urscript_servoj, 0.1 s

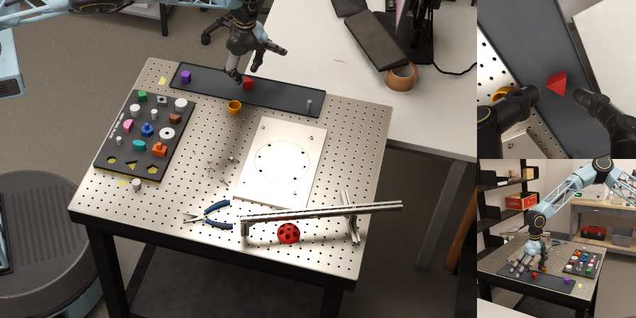R joints 45 57 53 92 -53 56 -2, 782 -139 950, 3 1 -100, 88 46 4, 39, tips 0 -32 176, 30 125 157, 0 30 178, -30 124 157. Torso joints 558. Base. Camera 283 -1594 2383, 20 61 -76, 95 -30 1
servoj([0.7911, 1.0002, 0.9336, 1.6137, -0.9213, 0.9835, -0.0429])
rq_move(189)
set_thumb([0.000, -0.032, 0.176])
set_index([0.030, 0.125, 0.157])
set_middle([0.000, 0.030, 0.178])
set_ring([-0.030, 0.124, 0.157])
set_torso([0.558])
set_base([0.000, 0.000, 0.0000])

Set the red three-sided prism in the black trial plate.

servoj([0.7915, 1.0115, 0.9270, 1.6150, -0.9251, 0.9672, -0.0435])
set_index([0.030, 0.124, 0.157])
